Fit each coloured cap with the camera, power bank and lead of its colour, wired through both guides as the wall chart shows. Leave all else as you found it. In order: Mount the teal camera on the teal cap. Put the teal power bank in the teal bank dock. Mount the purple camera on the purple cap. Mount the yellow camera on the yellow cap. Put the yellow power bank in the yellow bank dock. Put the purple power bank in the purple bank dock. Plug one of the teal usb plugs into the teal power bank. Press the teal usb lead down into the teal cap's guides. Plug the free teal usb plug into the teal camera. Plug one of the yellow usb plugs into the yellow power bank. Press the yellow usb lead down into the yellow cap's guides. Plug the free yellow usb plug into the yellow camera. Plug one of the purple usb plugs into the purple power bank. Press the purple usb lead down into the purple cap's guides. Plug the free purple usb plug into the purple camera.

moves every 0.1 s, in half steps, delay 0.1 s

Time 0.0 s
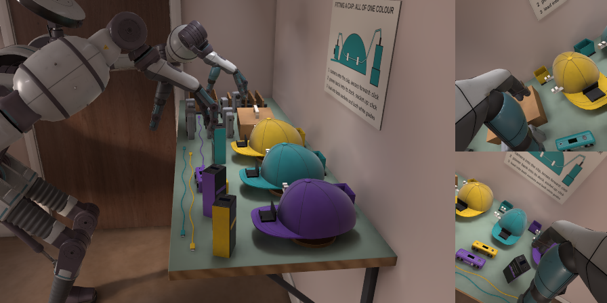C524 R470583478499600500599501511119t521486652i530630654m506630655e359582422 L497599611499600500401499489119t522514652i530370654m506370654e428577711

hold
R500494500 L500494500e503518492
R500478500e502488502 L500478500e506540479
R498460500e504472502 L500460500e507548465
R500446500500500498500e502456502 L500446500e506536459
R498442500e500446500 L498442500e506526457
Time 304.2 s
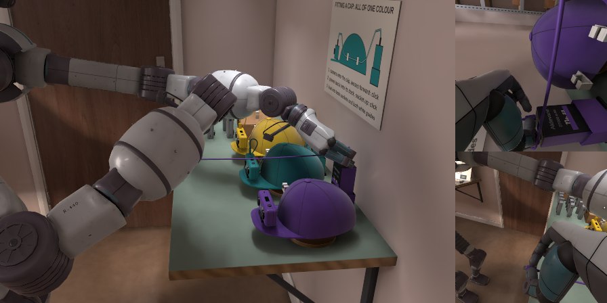C524 R459606472457590496490500600000t525543634i527570636m509556578e417604377 L579608478582558498493514599004t524459633i527424635m509445593e440577565

L518492504486512502500
hold
Rt500507497
Rt501508496i502492496
Rt501509496i502491495
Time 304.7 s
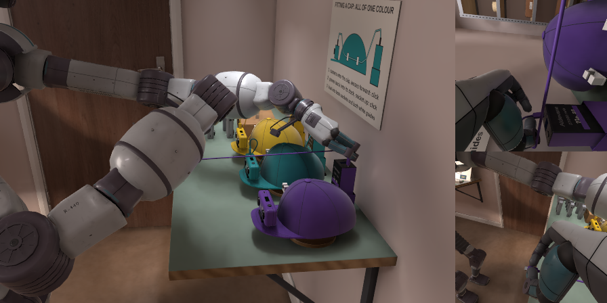C524 R459606472456590496490500600000t524544633i527570636m509556578e417604378 L581606478580558488499522598004t525459633i527424635m509445593e440580561

Rt502510495i502490494
Rt502511495i502489494
Rt502512494i502489493
hold
hold
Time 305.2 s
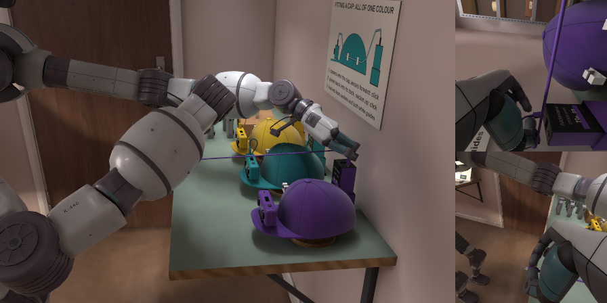C524 R459606472456590496490500600000t525544633i528570636m509556578e417604378 L581606478580558488499522598004t525459633i527424635m509445593e440580561

L500498502500500498500t499501501
L499496504t499499500i500501500
Lt499495500i500505500
hold
Li501505500
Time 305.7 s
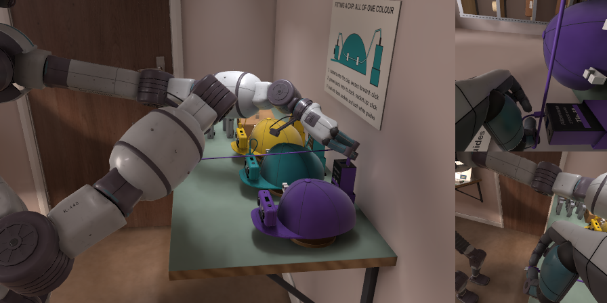C524 R459606472456590496490500600000t524544633i528570636m509556578e417604378 L581605479581558489499522598000t525457633i527426635m509445593e439580562

Rt502510495i502490494 Lt500497500i501505500
Rt502507497i501493496 Lt500497500i501505500
Rt501505498i500494497 Li500505500
Lt499496500i500505500
Rt501506497 Lt499496500i500505499
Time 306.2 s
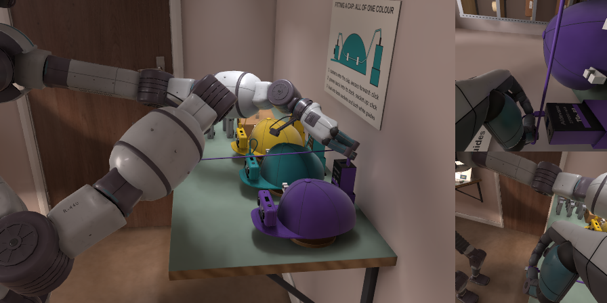C524 R459606472456590496490500600000t525543634i527569636m509556578e417604378 L581605479581558489499521598000t525453634i527433636m509445593e439580562

Lt499495499i500501499
Lt500496498i501504498m500500499
Lt501493496i502508496m500501496
L502502500502498500500t501491495i502511495
L502506500502488500500m500500496
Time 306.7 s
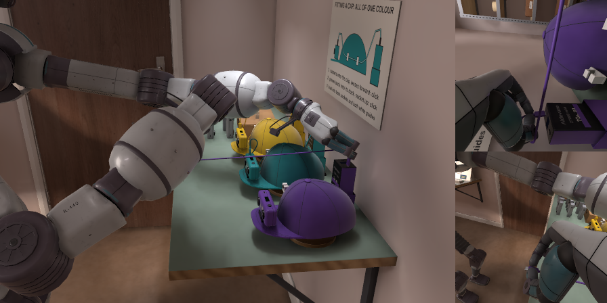C524 R459606472457590496490500600000t524543634i527570636m509556578e417604378 L581605479581558489499521598000t525451634i528434636m509446591e439580562

L500510500500478500500t500493496i501507496m500500496
L498510500500474500500t500492496i501507496m500500496
L500510500500474500500i502508496m500500496e500488512
L500512500500472500500t501492496m500500496e500504502
L502512498500470500500m500500496e499510492
